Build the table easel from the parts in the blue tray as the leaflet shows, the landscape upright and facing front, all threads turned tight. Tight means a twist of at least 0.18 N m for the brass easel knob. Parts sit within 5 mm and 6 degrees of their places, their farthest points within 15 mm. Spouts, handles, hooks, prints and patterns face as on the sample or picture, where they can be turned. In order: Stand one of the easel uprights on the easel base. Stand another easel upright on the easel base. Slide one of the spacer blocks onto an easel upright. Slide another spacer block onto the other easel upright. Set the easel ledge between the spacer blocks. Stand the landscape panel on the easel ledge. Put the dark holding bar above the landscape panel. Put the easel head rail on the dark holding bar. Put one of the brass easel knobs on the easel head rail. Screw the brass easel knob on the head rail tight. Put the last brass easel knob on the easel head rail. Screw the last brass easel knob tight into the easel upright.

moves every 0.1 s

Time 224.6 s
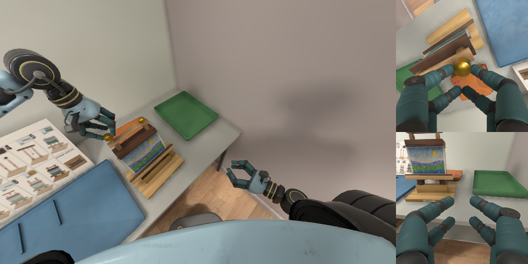C554 R535631301422521559561500579022t519481631i519519631m481519631r481481631e564596196 L422590318512599502406512468021t518519631i519482631m481492627r481508627e377551253

hold
Li499511496m500499500r500501500
L501500499500500499500
L501501499500499497500
L501502499500499495500i499512496m500501500r500499500
L501503499500499495500i499513496
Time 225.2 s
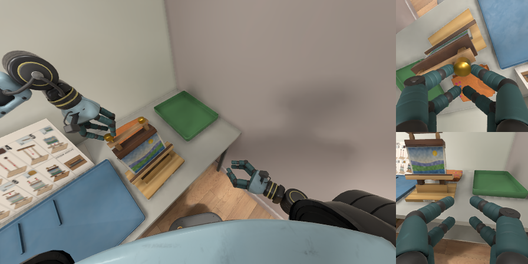C554 R535631301422521559561500579022t519481631i519519631m481519631r481481631e564596196 L422591318516599502407516467021t518519631i519482631m481492628r481508628e376551252

L501504499500499495500i499513496
L502504499i499513496
L502505499500500498500i499512496
L502505498i499512496
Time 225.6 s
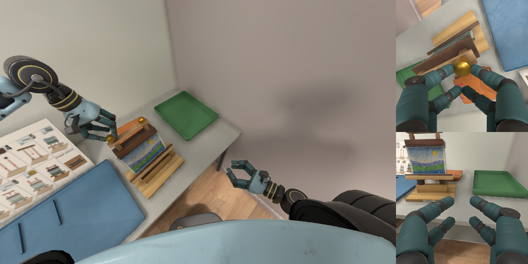C554 R535631301422521559561500579022t519481631i519519631m481519631r481481631e564596196 L422592318520598502408519467021t518519631i519482631m481492628r481508628e376552251

L502505498i499511496m500499500r500501500
L501504498t500494498i499511496
Li499511496
L501501499i499511496
Lt500493498i499512496m500501500r500499500
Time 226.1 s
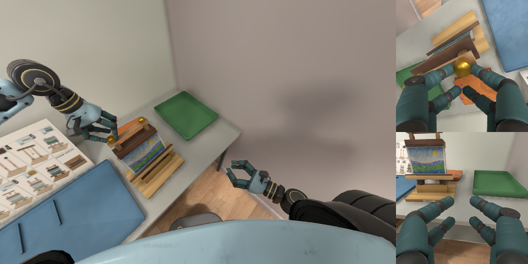C554 R535631301422521559561500579022t519481631i519519631m481519631r481481631e564597196 L423594318520598502408520467021t518519631i519482631m481492628r481508628e376552250

Lt500491498i499514495m500503499r500497499
Lt500489496i499517493m500506497r500494497
Lt500488495i499520491m500508496r500492496
L502500499501504499500t500487495i499522490m500509496r500491496
L505499499505522496500t500485495i499524489m500510495r500490495
L508499500508543493500t500484494i499525488m500512494r500488494
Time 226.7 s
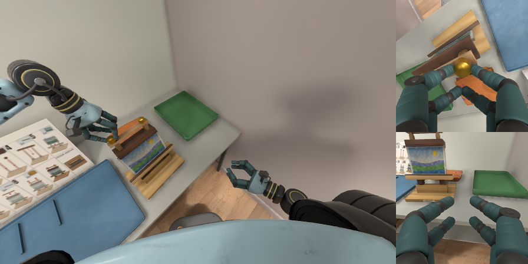C554 R535631301422521559561500579022t519481631i519519631m481519631r481481631e564596196 L423594318522598502406522474019t518518630i519482630m481494627r481506627e376552250

L510498499511559492500i499525488
L510498498512565491500i499526487m500512493r500488493
L510498496512567491500i499526488r500488494
L509498494512567490500i499525488m500511494r500489494
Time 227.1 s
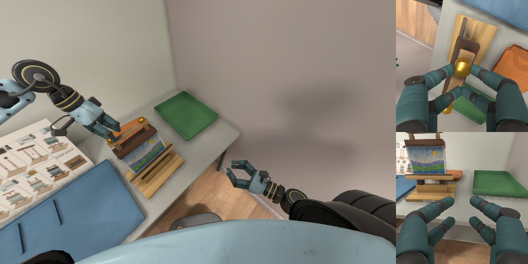C554 R535631301422521559561500579022t519481631i519519631m481519631r481481631e564596196 L426593318531595495417530547019t518518630i519482630m481495626r481506627e377554253

L508497492512567490500i499525488e505501512
L507497491512566490500i499525488
L505498490513566490500i498525488
L503498489512566490500i498525488
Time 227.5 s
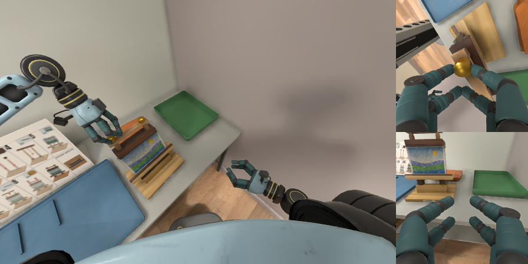C554 R535631301422521559561500579022t519481631i519519631m481519631r481481631e564596196 L429592315533592481482526595019t518518630i519482630m481495626r481506627e379555257

L501498489512567490500i498525488
L499499489512567490500i498525488
L497499490512567490500i498525488e504496508
L495500491512567490500i498525488e502490505
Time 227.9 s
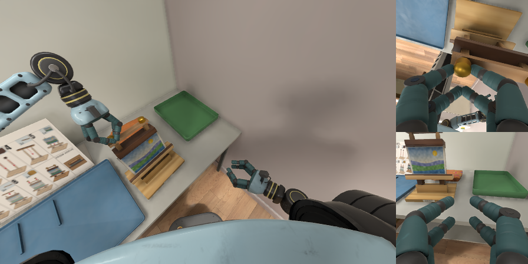C554 R535631300422521559561500579022t519481631i519519631m481519631r481481631e564596196 L428592311525592471559510580019t518518630i519482630m481495626r481506627e381556260

L493500492512566490500i498525488e500486502
L492500493512566490500i498525488e499489499
L491501495512566491500i498525488e498488498
L491501497512567491500i498525488
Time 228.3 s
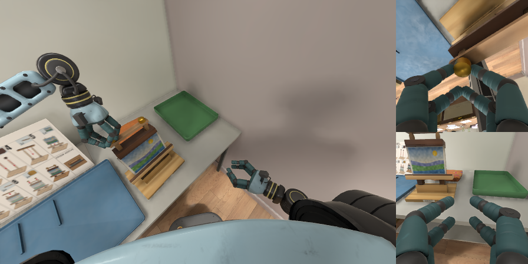C554 R535631300422521559561500579022t519481631i519519631m481519631r481481631e564596196 L425592309511595470599492513019t518518630i519482630m481495626r481506627e380552260

L491502500512567490500i498525488
L492502502512567490500i498525488
L492502504512567490500i498525488
L493502505512567491500i498525488
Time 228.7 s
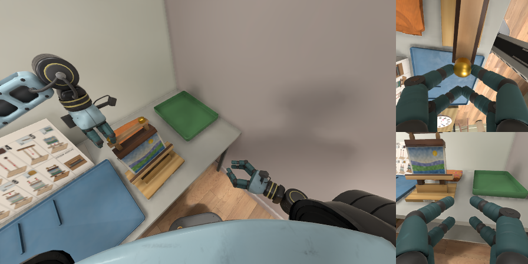C554 R535631301422521559561500579022t519481631i519519631m481519631r481481631e564596196 L421593310502598480575485436019t518518630i519482630m481495626r481506627e379551258

L495502506512567491500i498525488
L497502508512566491500i498525488e495499489
L499501508511566491500i498525488
L500501508511563491500i498525488
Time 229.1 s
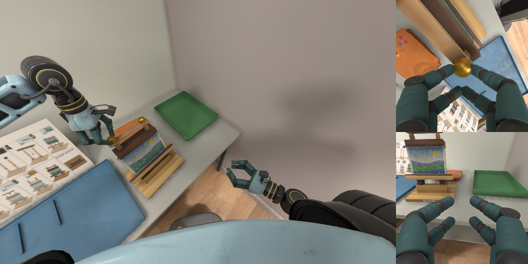C554 R535631301422521559561500579022t519481631i519519631m481519631r481481631e564596196 L420594313502600493504493400019t518518630i519482630m481495626r481506627e377552254

L501500505508545494500i498525488
L501500502i498525488
Li498525488
Li498525488
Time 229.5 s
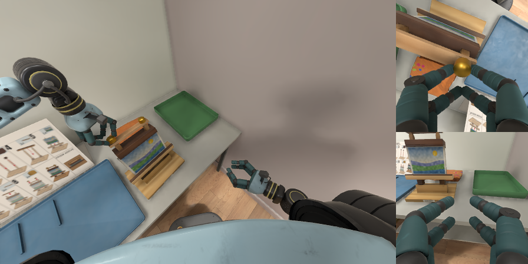C554 R535631301422521559561500579022t519481631i519519631m481519631r481481631e564596196 L420594315506600499465501406019t518518630i519482630m481495626r481506627e377552252

Li498525488
Lt500488496i498520492m500508496r500492496
L501500499499497500500t500496499i499507498m500503499r500497499
L500499498499493501500t500501500i500499500m500499500r500501500
L500499497497485502500t500503500i500497500m500497500r500503500
